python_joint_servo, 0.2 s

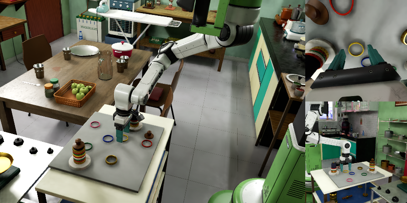R joints 38 61 -121 112 51 -77 87, 701 131 35, 0 0 -100, 1 100 0, 68. Torso joints 519. Base. Camera 335 1036 817, 22 -83 -52, -95 -30 8
arm.servo_j([0.663, 1.062, -2.112, 1.955, 0.886, -1.344, 1.526])
arm.gripper.move(0.068)
torso.move(0.519)
base.move(0.000, 0.000, 0.000)

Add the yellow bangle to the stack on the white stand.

arm.servo_j([0.662, 1.049, -2.121, 1.936, 0.873, -1.331, 1.520])
arm.gripper.move(0.045)
